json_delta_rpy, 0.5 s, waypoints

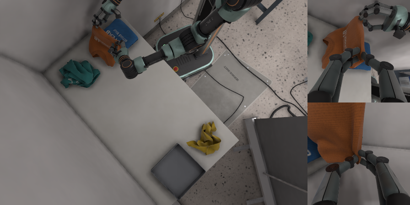R 589 -147 184, 87 29 -41, 38 16 91, 0, tips 0 -8 144, 12 6 147, -12 7 146. L 543 4 186, 6 -82 -58, -85 -35 41, 0, tips 0 12 145, 12 -5 147, -12 -5 147. Base. Camera 537 480 1322, -5 -9 -99, -91 41 0

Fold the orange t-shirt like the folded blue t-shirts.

{"right": {"position": {"x": -20.1, "y": -9.1, "z": -20.8}, "rotation": {"roll": -0.6, "pitch": -0.2, "yaw": -1.1}, "thumb": {"thumb_x": 0.0, "thumb_y": 26.3, "thumb_z": -16.1}, "index": {"index_x": 0.0, "index_y": -24.6, "index_z": -14.2}, "middle": {"middle_x": 0.0, "middle_y": -22.2, "middle_z": -12.0}}, "left": {"position": {"x": -20.9, "y": -12.3, "z": -21.6}, "rotation": {"roll": 0.6, "pitch": 0.2, "yaw": -0.3}, "thumb": {"thumb_x": 0.0, "thumb_y": -29.1, "thumb_z": -16.6}, "index": {"index_x": 0.0, "index_y": 23.6, "index_z": -13.7}, "middle": {"middle_x": 0.0, "middle_y": 23.9, "middle_z": -13.4}}, "base": {"forward": -0.6, "left": 0.4, "turn_left": 0.0}}
